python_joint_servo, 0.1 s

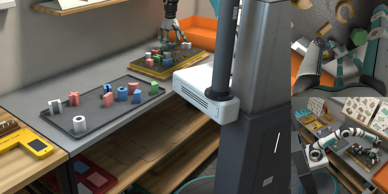R joints 11 50 70 1 60 -32, 713 -121 844, -1 1 -100, 93 36 0, 39, tips 0 -28 146, 106 -34 135, 16 22 146, -15 23 146, -105 -35 135. Torso joints 604. Base. Camera -677 764 1410, 78 -41 -48, -47 -88 -2
arm.servo_j([0.188, 0.872, 1.230, 0.012, 1.046, -0.564])
arm.gripper.move(0.039)
arm.move_thumb(0.000, -0.028, 0.146)
arm.move_index(0.106, -0.034, 0.135)
arm.move_middle(0.016, 0.022, 0.146)
arm.move_ring(-0.015, 0.023, 0.146)
arm.move_little(-0.105, -0.035, 0.135)
torso.move(0.604)
base.move(0.000, 0.000, 0.000)

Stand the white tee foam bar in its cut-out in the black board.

arm.gripper.move(0.046)
arm.move_thumb(0.000, -0.032, 0.146)
arm.move_middle(0.019, 0.025, 0.146)
arm.move_ring(-0.018, 0.026, 0.146)
